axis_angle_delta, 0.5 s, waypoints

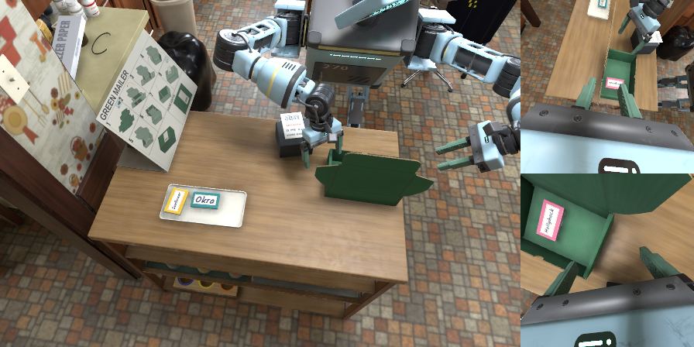R 534 -75 973, 26 18 -95, 59 -80 1, 110. L 617 210 1148, -1 -71 -70, -100 2 -1, 40. Base. Camera 1161 -164 1879, -51 -9 -86, -16 99 -2

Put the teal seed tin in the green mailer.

right position: -0.3 -13.6 0.2; rotation: 0.00 0.01 1.00 17.6
left position: 0.0 0.0 0.0
base: 0.0 0.0 0.0
